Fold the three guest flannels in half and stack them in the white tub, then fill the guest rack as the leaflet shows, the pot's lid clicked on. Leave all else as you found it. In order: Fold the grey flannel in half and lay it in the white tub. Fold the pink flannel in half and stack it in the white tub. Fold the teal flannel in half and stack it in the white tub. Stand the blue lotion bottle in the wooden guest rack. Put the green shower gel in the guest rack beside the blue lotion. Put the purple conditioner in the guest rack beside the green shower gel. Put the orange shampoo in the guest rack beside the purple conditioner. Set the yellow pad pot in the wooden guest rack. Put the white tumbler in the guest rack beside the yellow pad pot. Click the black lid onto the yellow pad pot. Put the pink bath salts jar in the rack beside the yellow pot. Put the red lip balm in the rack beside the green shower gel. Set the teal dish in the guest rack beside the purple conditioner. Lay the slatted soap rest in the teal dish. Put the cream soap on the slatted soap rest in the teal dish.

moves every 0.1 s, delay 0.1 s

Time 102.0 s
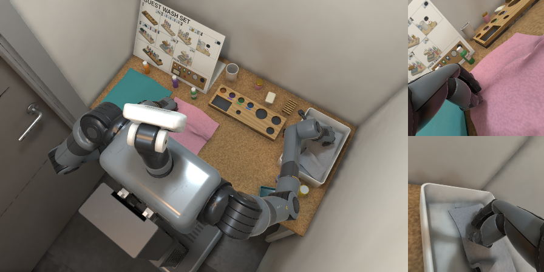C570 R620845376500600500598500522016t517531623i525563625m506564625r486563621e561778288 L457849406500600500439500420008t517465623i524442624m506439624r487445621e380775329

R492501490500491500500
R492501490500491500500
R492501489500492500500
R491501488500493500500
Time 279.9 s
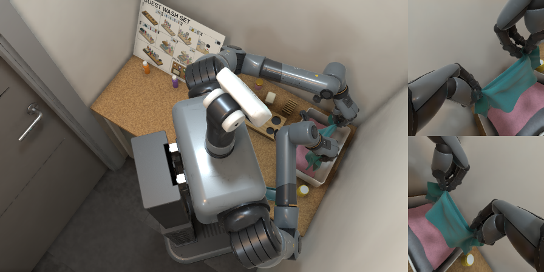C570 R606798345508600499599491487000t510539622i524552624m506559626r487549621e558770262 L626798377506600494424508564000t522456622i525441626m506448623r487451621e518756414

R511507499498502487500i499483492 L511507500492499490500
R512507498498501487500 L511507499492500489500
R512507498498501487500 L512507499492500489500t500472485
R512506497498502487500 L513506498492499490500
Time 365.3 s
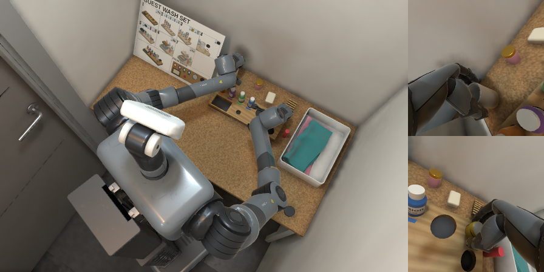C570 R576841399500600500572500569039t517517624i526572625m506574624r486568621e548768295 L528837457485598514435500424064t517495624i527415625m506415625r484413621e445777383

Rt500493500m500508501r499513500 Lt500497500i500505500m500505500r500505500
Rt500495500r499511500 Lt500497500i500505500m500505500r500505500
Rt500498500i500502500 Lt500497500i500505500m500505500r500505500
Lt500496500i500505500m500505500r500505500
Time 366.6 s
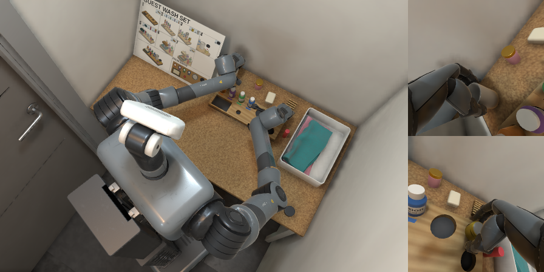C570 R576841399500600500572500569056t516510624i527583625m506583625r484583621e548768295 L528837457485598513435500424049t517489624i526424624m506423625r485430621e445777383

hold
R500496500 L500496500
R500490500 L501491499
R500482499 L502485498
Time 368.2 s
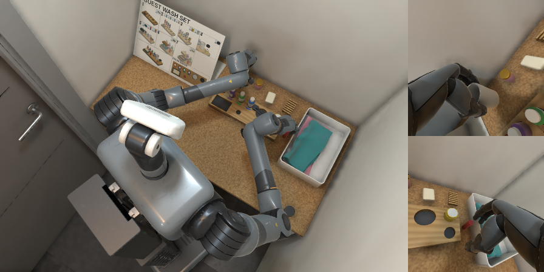C570 R573822374500600501594500535056t516510624i527583625m506583625r484583621e550774274 L540821449485598513435500424049t517489623i526424624m506423625r485431621e451776382

R496498470499514500500 L512498490
R497499470499514500500 L513498490
R498500469499514500500e494505483 L514498490
R500501467499513500500 L514498489500501500500
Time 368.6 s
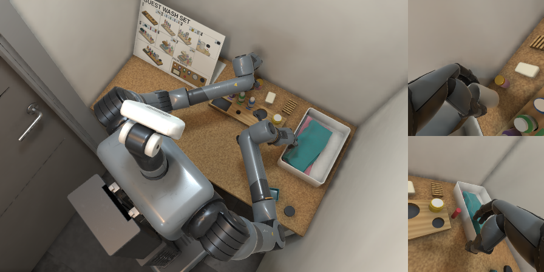C570 R572821361500600500599500515056t516510624i527583625m506583625r484583621e546777266 L545821445485598513435500424049t517489623i526424624m506423625r485431621e456775381

R502502466499512500500 L514499488500502500500
R504503464500512500500 L516499487500502500500
R507505463500512500500 L517500486500503500500
R508506462499511500500 L517501484500503500500e507497500
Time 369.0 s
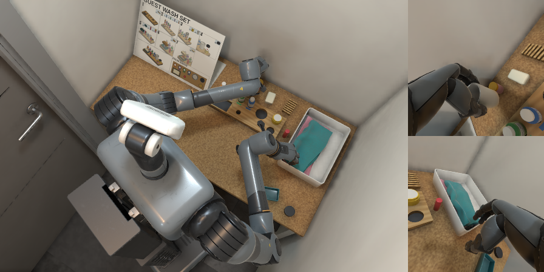C570 R574823346500600501600500497056t516510624i527583625m506583625r484583621e543779255 L552821439485598514432500427049t517489623i526424624m506423625r485431621e460775380

R509506461499510500500e496498473 L517500485501503499500e505495505
R509506462500510500500e495496473 L517500486500504500500e506494505
R509506462500511500500e493496474 L517501485500504500500e509494503
R509507462499510500500e492496475 L517501484500503500500e508494504
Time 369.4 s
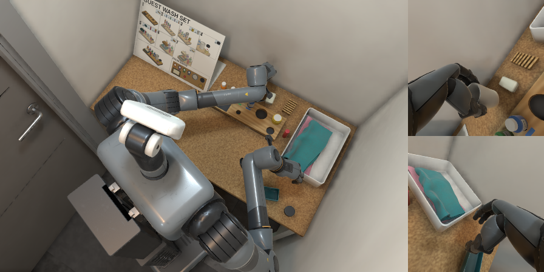C570 R578825329500600501598500481056t516510624i527583625m506583625r484583621e540777243 L560821433486598515428500430049t517489623i526424624m506423625r485431621e463772381

R510507462499510500500e492495475 L516501483500503500500e507495503
R509508463500509500500e492494476 L513501482500504499500
R508510466500508500500e492494478 L509503479499504499500
R508512469499506499500e493494481 L502505475500504500500e495504497
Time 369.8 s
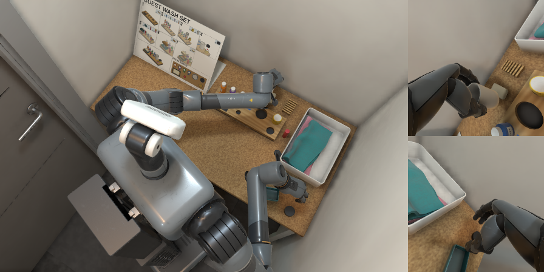C570 R581828315499600500595501469056t516510624i527583625m506583625r484583621e538776235 L566822426487598516425501434049t517489623i526424624m506423625r485431621e466771382

R507514473499503499500e495493483 L496506471500504500500e488507497
R506515477500502500500 L491507470500503500500
R505514482 L489507472499503500500
R504511487 L491506477499503500500
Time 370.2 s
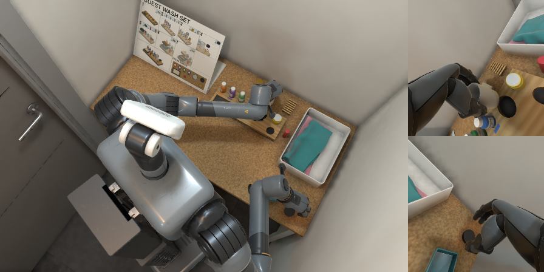C570 R585835303500600500593500464056t516510624i527583625m506583625r484583621e534772226 L563825412488598516421501438049t517489623i526424624m506423625r485431621e460775378

R503508491 L494505484
R502505494 L497503491500501500500
L498501497
hold
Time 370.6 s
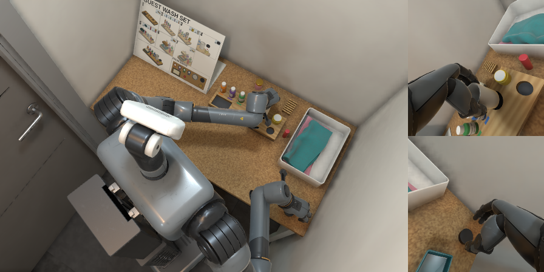C570 R586838300500600500593500464056t516510624i527583625m506583625r484583621e534771224 L561827408488598516420501440049t517489623i526424624m506423625r485431621e457777377

L500499500t500483498m500508498
hold
L500500499
L500501499
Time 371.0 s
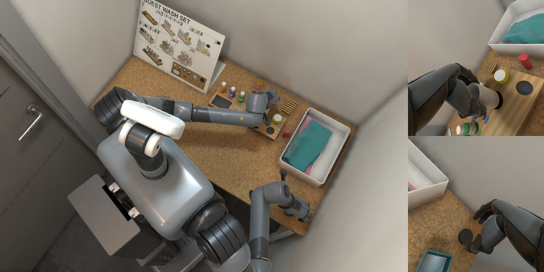C570 R586838300500600500593500464056t516510624i527583625m506583625r484583621e534772224 L561827408488598516420501440049t516489623i526424624m506423625r485431621e457777377

L500502499
L500503499
L500504499
L500505499
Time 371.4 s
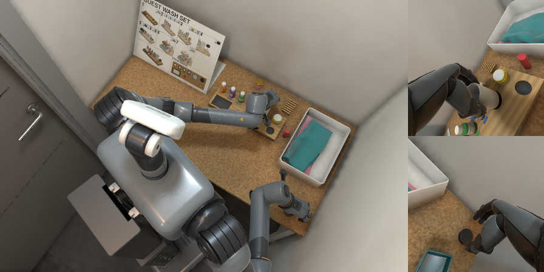C570 R586838300500600500593500464056t516510624i527583625m506583625r484583621e534772224 L561828407488598516420500440049t516489623i526424624m506423625r485431621e457777376

L500505500
L499505500
L499505500
L500506500
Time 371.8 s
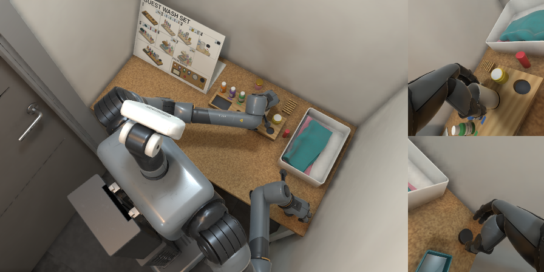C570 R586838300500600500593500464056t516510624i527583625m506583625r484583621e534772224 L561830407488598516420500440049t516489623i526424624m506423625r485431621e458777376

L500506500
L500505500
L500505499
L500504499t502483499e501498504
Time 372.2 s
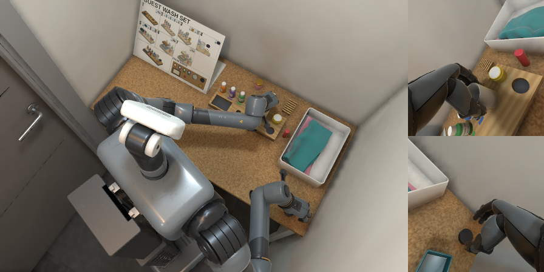C570 R586838300500600500593500464056t516510624i527583625m506583625r484583621e534772224 L561833407488598516420500440049t516489623i526424624m506423625r485431621e458778375

L500503500e500497506
L499502501e500498504
L499503501
L500500500
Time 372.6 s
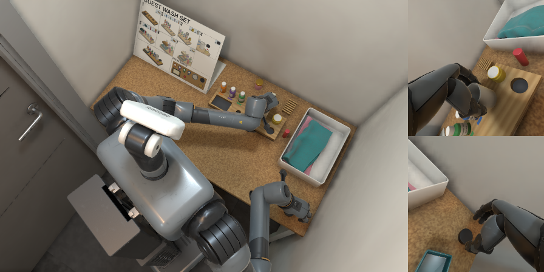C570 R585838300500600500593500464056t516510624i527583625m506583625r484583621e534771224 L561834407488598516420501440049t516490624i526425624m506424625r485431621e458777377

hold
L500500501
hold
hold
hold
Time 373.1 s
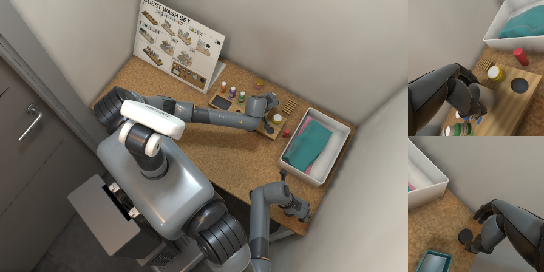C570 R586838300500600500593500464056t516510624i527583625m506583625r484583621e534771224 L561834407488598516420500440049t516490624i526425624m506424625r485431621e458777377

Lt501487499i500507499m500505499
Lt500496500i500502500m500502500
Lt500501500i500499500m500499500r500499500
Lt500501500i500499500m500499500r500498500
Lt500501500i500498500m500498500r500497500
Lt500502500i500498500m500498500r500497500
L499500500t500505500i501492500m500493500r499493500
Lt500509500i501487500m500488500r499487500
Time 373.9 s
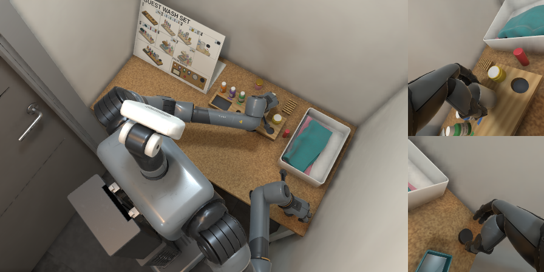C570 R586838300500600500593500464056t516510624i527583625m506583625r484583621e534771224 L561834407488598516420500440057t516493624i527420625m506420625r485427621e458777377

L500500500t500506500m500489500r499486500
Lt500502500r499486500
hold
hold
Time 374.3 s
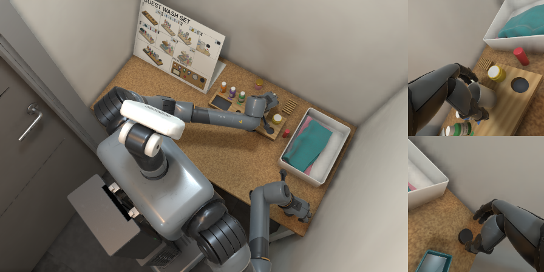C570 R586838300500600500593500464056t516510624i527583625m506583625r484583621e534771224 L561834407488598516420500440073t516499624i528409625m506409625r484411622e458777377

R500501500 L500495500
R499502500 L500489500
R499503500 L499482500
R499503500 L499478500
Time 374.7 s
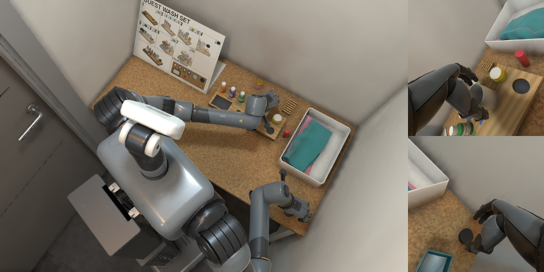C570 R585838300500600500593500464056t516510624i527583625m506583625r484583621e534772225 L561831407488598516420501440073t516498624i528409624m506409625r483409621e458777377

R499504500 L499478503501502501500
R499505500 L500479508501504501500
R499505500 L500486514500508500500
R499505501 L499493518500512500500
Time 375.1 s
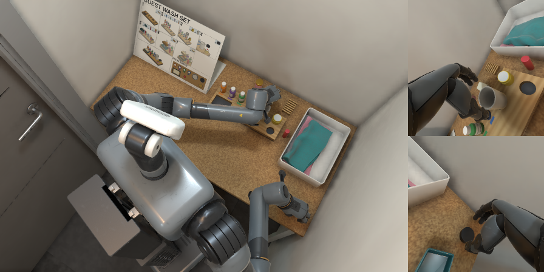C570 R585840300500600500593500464056t516510624i527583625m506583625r484583621e533772225 L561821409489598518417501444073t516498624i528409624m506409625r483409621e457776380

R499505501 L498497522501514500500
R500504500 L497499524501514500500
R500504500 L497500523500515501500
R500505500 L498499523500515501500
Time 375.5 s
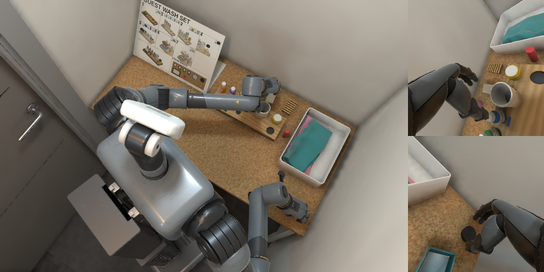C570 R585843300500600500593500464056t516510624i527583625m506583625r484583621e533773226 L560820420493597521406500465073t516498624i528409624m506409625r483409621e452772388

R500505500 L499499523501515500500
R500505500 L498500523501515500500
R500505500 L498501523501514500500
R500505500 L497503522500514500500
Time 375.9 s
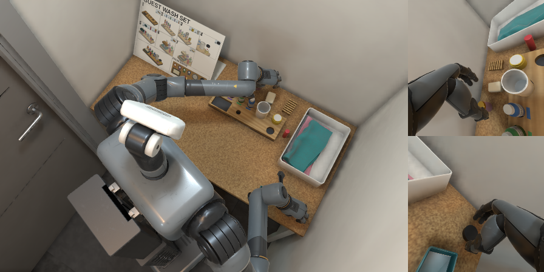C570 R585845300500600500593500464056t516510624i527583625m506583625r484583621e533773226 L560820430497597524401500486073t516498624i528409624m506409625r483409621e451767395

R500505500 L498507520500515500500
R500505500 L498511519500515500500
R500506500 L497513518501515500500
R500506500 L497513517501514500500
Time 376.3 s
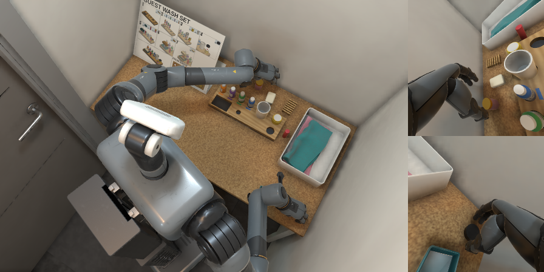C570 R585847300500600500593500464056t516510624i527583625m506583625r484583621e532774227 L559824439503597525400500509073t516498624i528409624m506409625r483409621e452761400

R500505500 L497513515500513500500
R500504500 L498510512500511499500
R500503500 L499507508500508499500
L500504505500505500500
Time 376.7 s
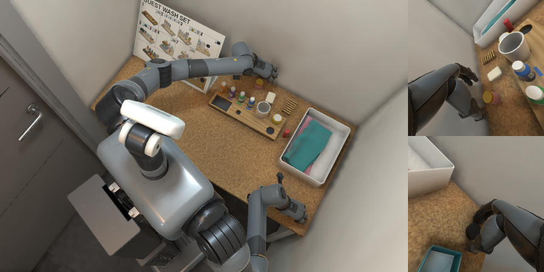C570 R585849300500600500593500464056t516510624i527583625m506583625r484583621e532774228 L558829444507597525403501525073t516498624i528409624m506409625r483409621e456757402

R499501500 L500502503
hold
hold
hold
Rt500506500i500496500m500495500r500495500
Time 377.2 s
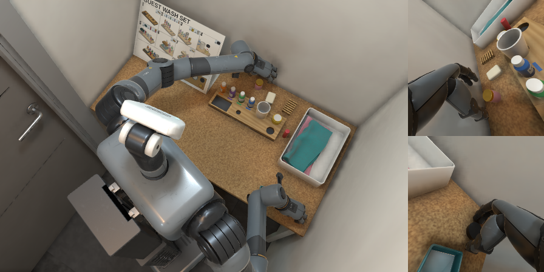C570 R585849300500600500593500464056t516510624i527583625m506583625r484583621e532774228 L559830445508597524404501527073t516498624i528409624m506409625r483409621e457757402

hold
Ri500495500m500495500r500495500
Rt500504500i500495500m500495500r500495500
Rt500504500i499495500m500495500r500495500
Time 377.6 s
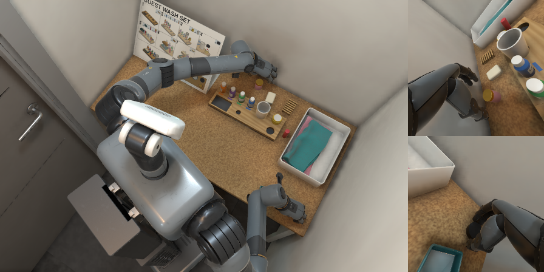C570 R585850300500600500593500464045t517516624i526577625m506577625r485577621e532774228 L559830445507597524404501527073t516498624i528409624m506409625r483409621e457757402

Rt500504500i499494500m500495500r500495500
Rt500504500i499494500m500495500r500495500
Rt500499500i499494500m500499500r500496500
Rt500503499i500498499r501494500
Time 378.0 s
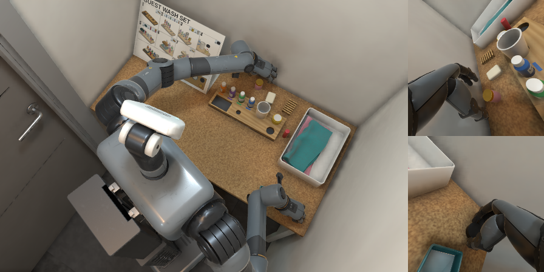C570 R585849300500600500593500464038t516518624i526572625m506573625r485572621e532774228 L558830445507597524404501527073t516498624i528409624m506409625r483409621e457757402

Rt501512498i500495499m500498499
Rt502520496i499492498m500495498
Rt502514498i499493499m500496499
Rt501513498i499491498m500494499r500499500
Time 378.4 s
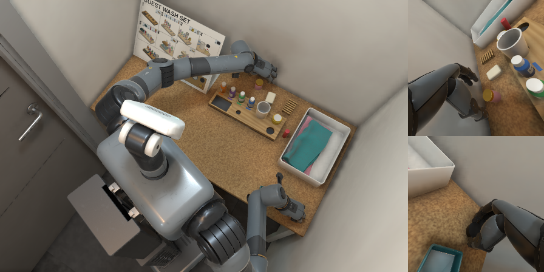C570 R585850300500600500593500464036t517520623i526572625m506573625r486566621e532774228 L558830445507597524404501527073t516498624i528409624m506409625r483409621e457757402

hold
hold
R500493500t502514497 L500501500t500495500i499506500m500505500r500504500
R500485501 L501501499t500490500m500511500r501510499
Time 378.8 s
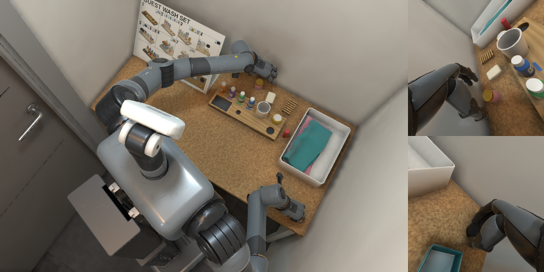C570 R585848300500600500593500464036t516520623i526571625m506573625r486566621e532774227 L558830445507597524404501527071t516498624i527410625m506410625r483409621e458757402

R499476504e505495496 L502502499t500489500i499506500r501511500
R499471506500499500500t502515497i499491498m500494498 L503503499t500497500i499506500m500505500r500504500
R499470512500497500500t502516497i499490498 L503503499t500497500m500502500r500503500
R497473519500496500500t502517497m500493498 L503503499t501500500i500501500
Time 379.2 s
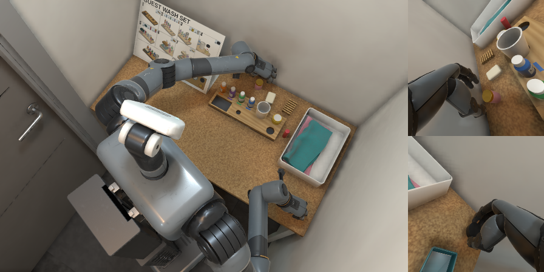C570 R585838302500600500594500465035t517520623i526571625m506573625r486566621e534772226 L559831444507597525404501527054t516489624i527418625m506419625r484418621e459757401

R495478527500494500500t502518496i499489497 L501504500t501494499i500502500m500503499
R494483534500492500500 L500505500t500498500i500501500m500501500
R495486538500490500500t502519496e514506523 L500504500t500495500i500505500m500502500
R494488540500489500500e515505525 L500504500t500501500i500501500m500499500
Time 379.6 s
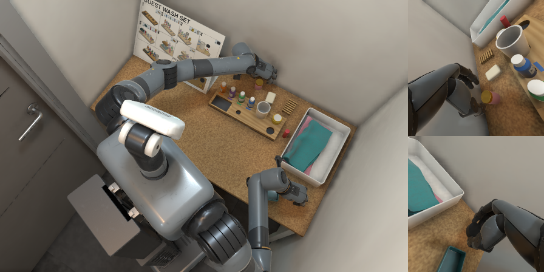C570 R582829317500600500597500477035t517520623i526571624m506573625r486566621e538775234 L560833444507597524404501527048t517485624i527420625m506421625r484420621e461757400

R494490540500490500500i499489498e513504526 L500504500t500501500
R494490540500490501500 L500504500i500498500
R494491540500488501500 L500504499
R495494540500487500500 L500504500
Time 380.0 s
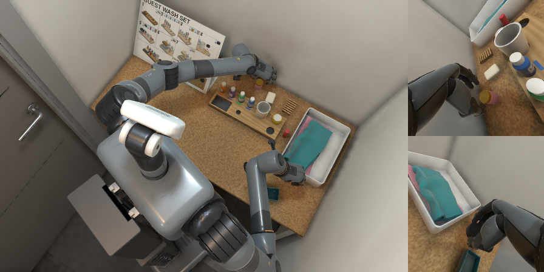C570 R580825335500600500600500493035t516520623i526571625m506573625r486566621e543776246 L560835444508597524404501527049t517486624i527420625m506420624r484420621e462757400

R496497539501487500500 L500505500
R496498539501486500500 L500505500
R496499539501486500500 L500505500
R497500539501485500500e511496525 L500505500
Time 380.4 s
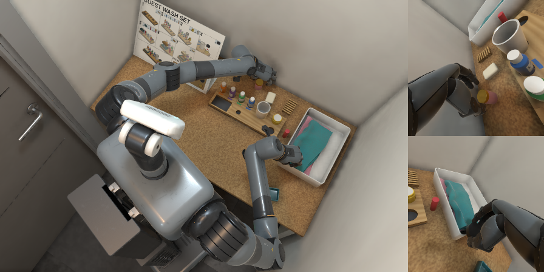C570 R578824352500600500599500514035t516520623i526571625m506573625r486566621e547776257 L560837444507597524404501527049t517486624i527420625m506420624r484420621e463758399

R497501540500485500500e511494526 L500505500
R497501540500485500500e509494526 L500505500
R497501540501485500500e507494526 L500505500
R497501539501485500500e506493526 L500505500
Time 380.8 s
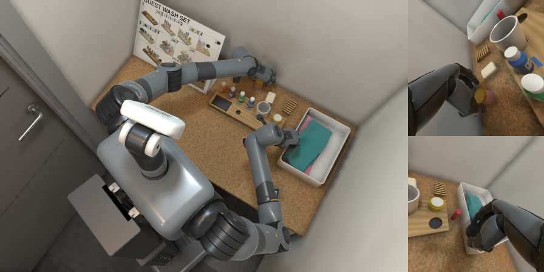C570 R577824369500600499593500536035t516520623i526571625m506573625r486566621e551774269 L560839444507597524404501527049t517486624i527420625m506420624r484420621e465758398

R497500539501485500500 L500505500
R497501539501485501500 L500505499
R498505538501486501500 L500506500
R499508536501486500500 L500506500
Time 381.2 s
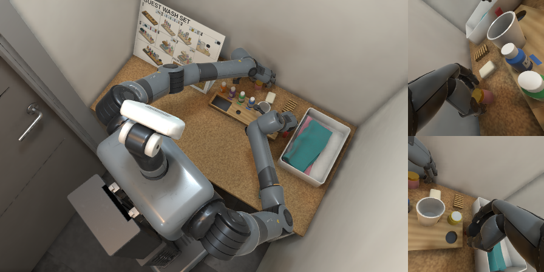C570 R575825386499600500583501556035t516520623i526571625m506573625r486566621e552770282 L560842444507597525404501527049t517486624i527420625m506420624r484420621e467758396

R500512531501488500500 L500506500500501500500
R501513524501490500500 L500505500
R501512517501492500500 L500503500
R502508510501495500500 L500502499
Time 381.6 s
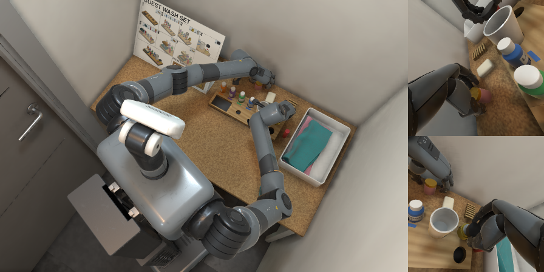C570 R576830397500600500574500567035t516520623i526571625m506573625r486566621e551768290 L560844444508597524404501528049t517486624i527420625m506420624r484420621e469757395

R501504505
hold
hold
R500500499
hold
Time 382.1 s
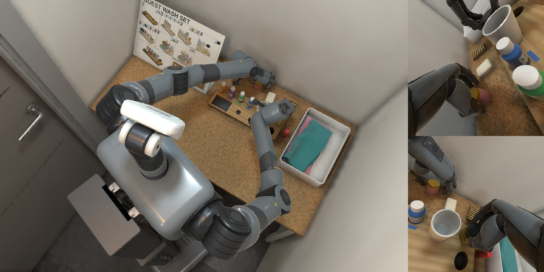C570 R576831399500600500572500569035t516520623i526571625m506573625r486566621e551767292 L560844444508597524404501528049t517486624i527420625m506420624r484420621e470757395

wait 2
R500501500
R500502499
R500503499
R500504499
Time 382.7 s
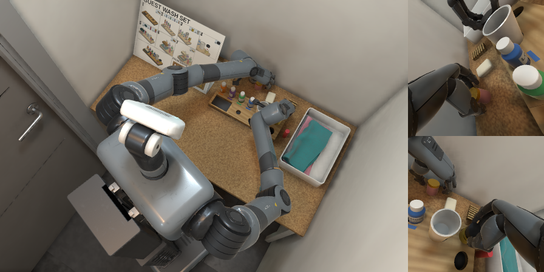C570 R576832399500600500572500569035t516520623i526571625m506573625r486566621e551767292 L560844444508597524404501528049t517486624i527420625m506420624r484420621e470757395

R500504500
R500504500
R500504500
R500504500
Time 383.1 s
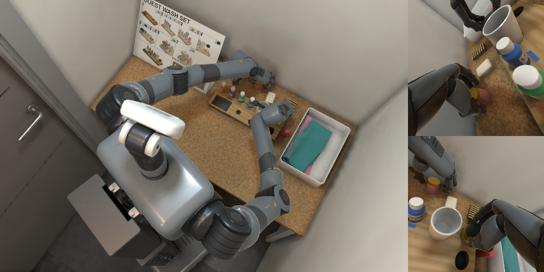C570 R576834399500600500572500569035t516520623i526571625m506573625r486566621e550767293 L560844444508597524404501528049t517486624i527420625m506420624r484420621e470757395

R500504499
R500504499
R500504500
R500504500
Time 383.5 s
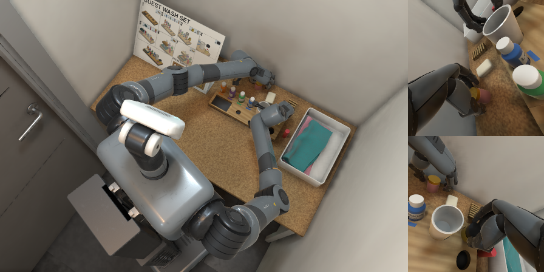C570 R576836399500600500572500569035t516520623i526571625m506573625r486566621e549768293 L560844444508597524404501528049t517486624i527420625m506420624r484420621e470757395

R500504500
R500505499
R500500500
hold
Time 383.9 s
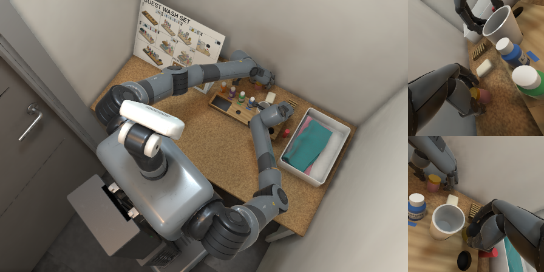C570 R576836399500600501572499569035t516520623i526571625m506573625r486566621e549768293 L560844444508597525404501528049t517486624i527420625m506420624r484420621e470757395

hold
R500500499
R500500499
hold
